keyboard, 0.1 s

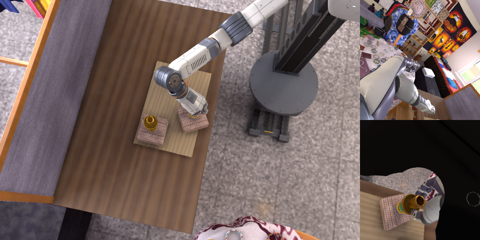R 74 1213 389, -1 100 0, 89 1 -45, 33, tips 15 23 124, 24 70 125, 6 71 125, -10 40 66, -22 40 59. L 621 857 243, -98 20 -6, -6 2 100, 96, tips 15 12 123, 21 -106 124, 4 -106 125, -13 -107 122, -28 -104 102. Camera 1409, 2 96 26, 100 -2 0

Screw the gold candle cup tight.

R> d1 w1 e1 x5 thumb 0 5 0 index 0 -3 0 middle 0 -4 0
